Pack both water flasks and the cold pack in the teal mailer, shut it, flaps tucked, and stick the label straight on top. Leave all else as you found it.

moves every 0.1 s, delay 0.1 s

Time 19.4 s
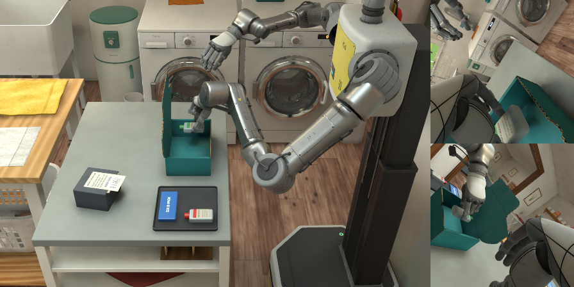C536 R502718680458590489443464426032t515527634i525575635m507575635r489575631e608692754 L487742615459591499501499400026t514480634i517424636m507452568r489454560e549721520

L501499497t502475494
Lt502475494
Lt502475495i503524493
L500508499t501476495
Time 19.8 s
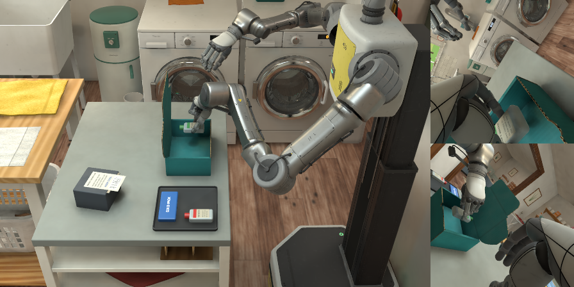C536 R502717679458590489443464426032t515527634i525575635m507575635r489575631e608692754 L487742614459591499501500400026t514480634i516424635m507452568r489454560e549721519

L498525499t502476495
L497535499t502476495i504523493
L497535498t502477495
L497529498t501477495i503522494
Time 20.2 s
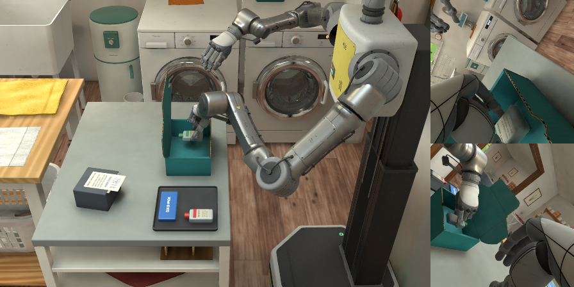C536 R502717679458590489443464426032t515527634i525575635m507575635r489575631e608692754 L485755614459591499501500400026t513481634i517425636m507452568r489454560e553726520

L498522499t501475494i502523493
L500515499t502474494i503524493
L500509499t502474494i503524493
L500504499t501487498i502512497
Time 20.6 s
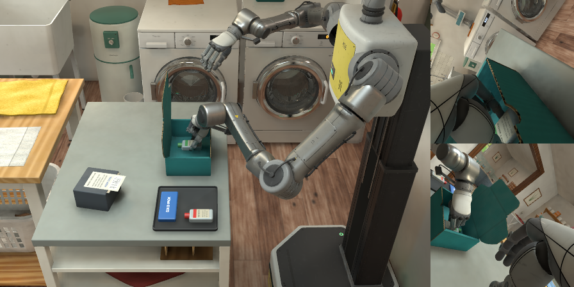C536 R502717679458590489443464426032t515527634i525575635m507575635r489575631e608692754 L484763614459591499501500400026t513480634i517424636m507452568r489454560e555728521

L501501499t500501500i499500500
hold
Lt500501500i499500500
Li500499500
Lt500501500
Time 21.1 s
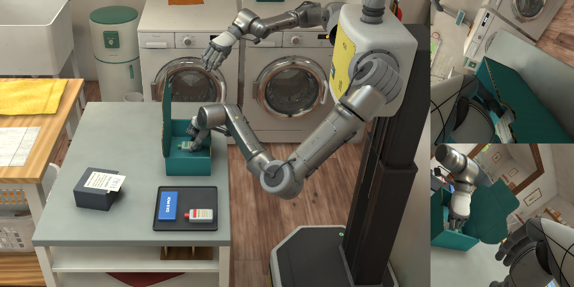C536 R502717679458590489443464426032t515527634i525575635m507575635r489575631e608692754 L484764614459591499501500400030t513483634i516422636m507452568r489454560e555728521

Lt499504500i500495500m500500501r500500501
Lt499507500i500490500m500501506r500502505
Lt499505500r500501506
Lt500501500i500495500m500500507r500501506
Lt500498500m500500506r500501506
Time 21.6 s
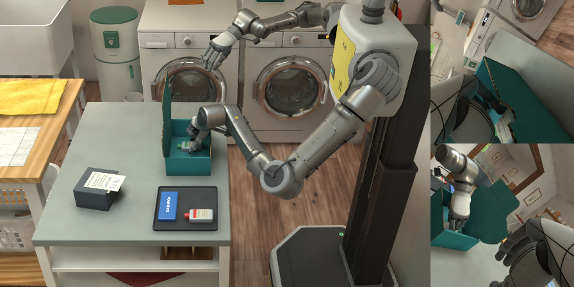C536 R502717679458590489443464426032t515527634i525575635m507575635r489575631e608692754 L484764614459591499501500400040t512489634i516412636m507453574r489455566e555728521

Lm500500506r500501505
hold
Lt500499500
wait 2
L504479498
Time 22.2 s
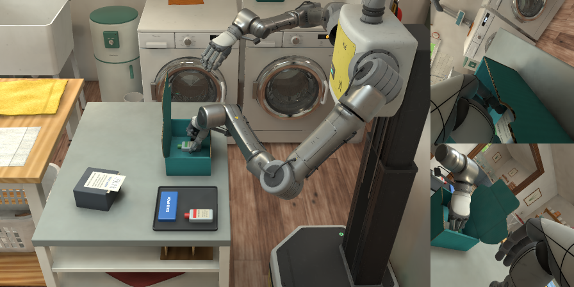C536 R502717679458590489443464426032t515527634i525575635m507575635r489575631e608692754 L484764614459591499501500400037t513486634i516412636m507453580r489456571e555728521

L506459494t499503500i500497500
L506456486t499505500i500495500
L506464476
L505472465e501488473
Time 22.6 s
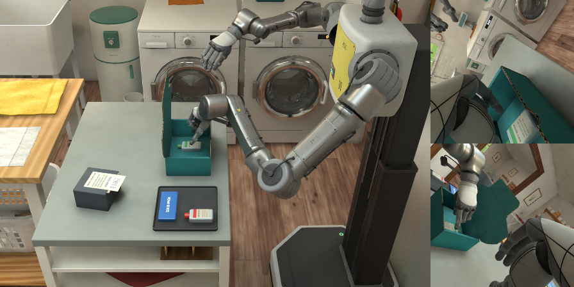C536 R502717679458590489443464426032t515527634i525575635m507575635r489575631e608692754 L486749610459591499501500400042t512489634i516409636m507453580r489456571e553723514

L504478457e506489467
L503482452500500499500e509487463
L504484449e512485461
L504485448e515484461
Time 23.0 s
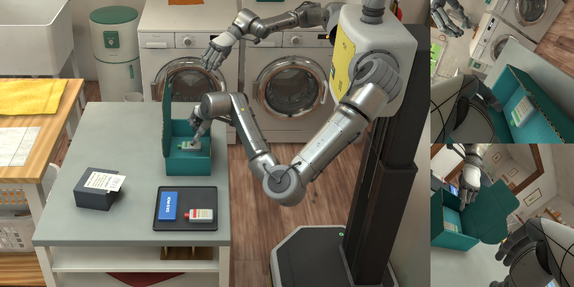C536 R502717679458590489443464426032t515527634i525575635m507575635r489575631e608692754 L488740592459591500501500400044t512491634i516408636m507453580r489456571e557718499

L505487448
L507492448
L508496449
L510501449
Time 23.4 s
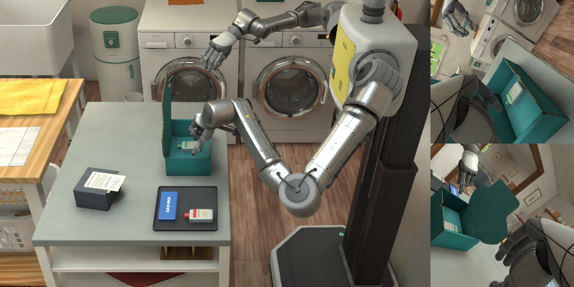C536 R502717679458590489443464426032t515527634i525575635m507575635r489575631e608692754 L491736570459591500501500400045t512491634i516408636m507453580r489456571e567711482

L512505448500501499500
L513506448
L513506449e532486472
L513506449e532486476
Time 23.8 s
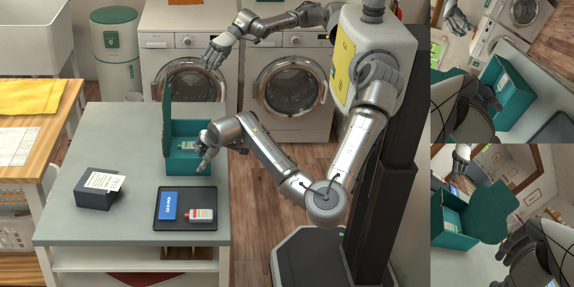C536 R502717679458590489443464426032t515527634i525575635m507575635r489575631e608692754 L496738549459591500500500400045t512491634i516408636m507453580r489456571e582705468

L512506450
L512506450
L512506453
L508503471
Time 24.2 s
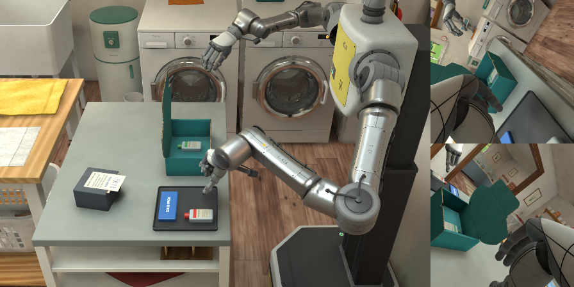C536 R502717679458590489443464426032t515527634i525575635m507575635r489575631e608692754 L501740527459591500500501400045t512491634i516408636m507453580r489456571e596697459

L503501490
hold
hold
hold
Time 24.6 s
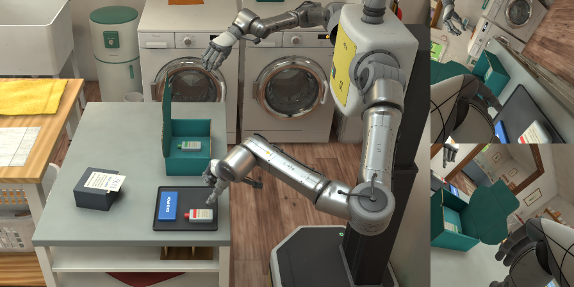C536 R502717679458590489443464426032t515527634i525575635m507575635r489575631e608692754 L502741522460591500500500400045t512491634i516408636m507453580r489456571e597696458

hold
L496515499
L490531499500501500500
L489535500
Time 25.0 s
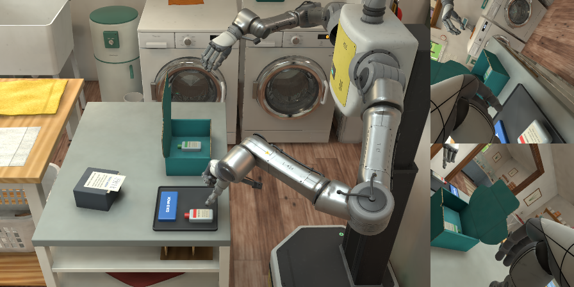C536 R502717679458590489443464426032t515527634i525575635m507575635r489575631e608692754 L501746522460592500500500400045t512491634i516408636m507453580r489456571e596699460

L491531501
L493525500
L496520500
L498515500
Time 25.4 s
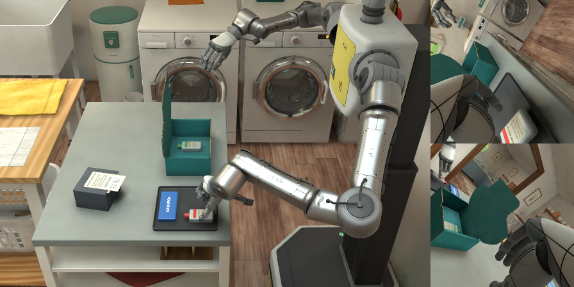C536 R502717679458590489443464426032t515527634i525575635m507575635r489575631e608692754 L496759522460592501499501400045t512491634i516408636m507453580r489456571e594706464

L499511500t500501500
L499506500t500497500i500504500
Lt501494500i500507500
Lt501491500i500510500
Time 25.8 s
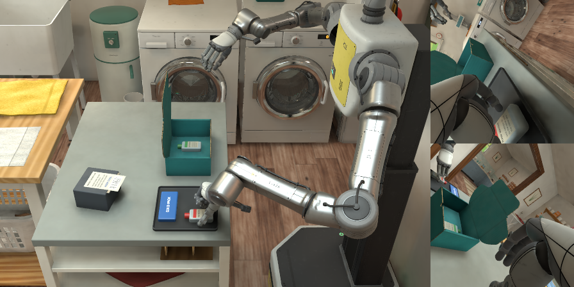C536 R502717679458590489443464426032t515527634i525575635m507575635r489575631e608692754 L496763522460592501499500400043t512490634i516410636m507453580r489456571e593707465

L501499500t501491500i500511500
Lt501492500i500511500
Lt501493500i500506500
Lt500501500
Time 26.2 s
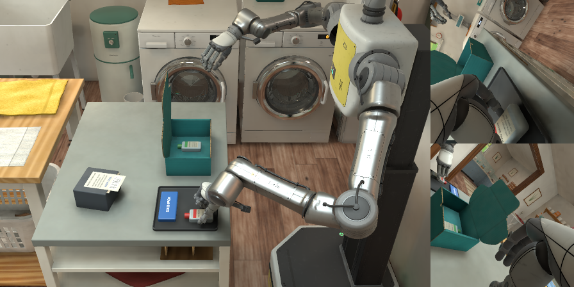C536 R502717679458590489443464426032t515527634i525575635m507575635r489575631e608692754 L496763522460592501499500400027t513481634i516421636m507453580r489456571e593707465

Lt500491498i502515496m500500499r500500499
Lt502477494i504528491m500500496r500500497
Lt503465490i505535487
L501497500t503464490m500500497r500500497
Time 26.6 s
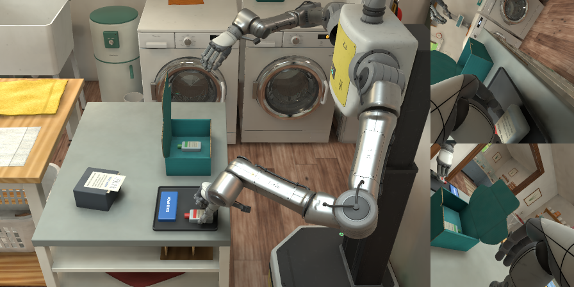C536 R502717679458590489443464426032t515527634i525575635m507575635r489575631e608692754 L495763522460592500499500400026t513481634i517425635m507453577r489456569e593708465

L502487504t504462489i505535487m500500497r500500497
L502476510t504463489m500500497r500500497
L499472519t503466490i505533488m500500497r500500497
L496473529t503469491i503530489m500500497r500499497
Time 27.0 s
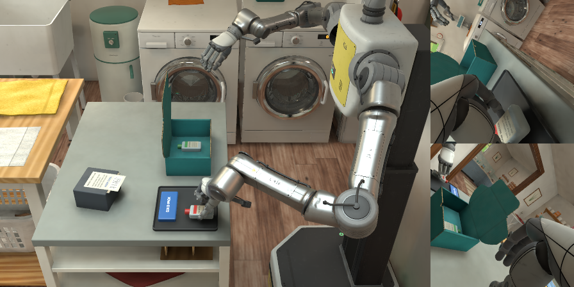C536 R502717679458590489443464426032t515527634i525575635m507575635r489575631e608692754 L496757525460591500499500400025t513480634i519425635m507453574r489456565e591705464

L493476539t503472493i501528491m500500497r500499497
L492478545t503473494i498527491m500500497r500499497
L491478547t503473494m500500497r500499498
L492477548t503474494i500526491m500499498
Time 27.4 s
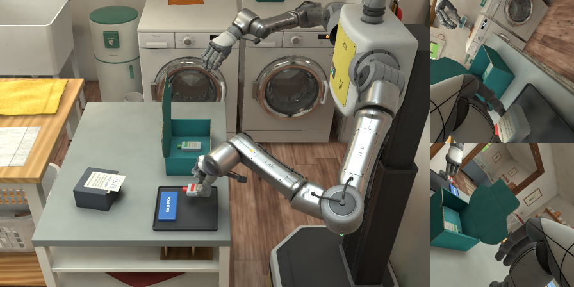C536 R502717679458590489443464426032t515527634i525575635m507575635r489575631e608692754 L492747542460592500499500400025t513480634i518425636m507453570r489455561e580707471

L492479548t503476495i502524493m500499498r500499499
L494482548t504477495i503522494e469511530
L496486549500499500500t503479496i503520495
L497491550t503480496
